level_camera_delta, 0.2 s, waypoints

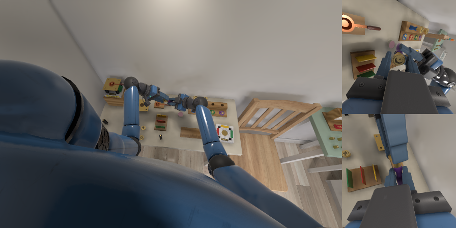R -3 732 476, -69 58 43, 27 -35 90, 19. L -41 704 477, 72 69 5, 69 -72 -5, 37. Base. Camera 1644, 0 88 47, 100 0 0

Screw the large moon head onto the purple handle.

R500500500500500500481 L500499499458460497500
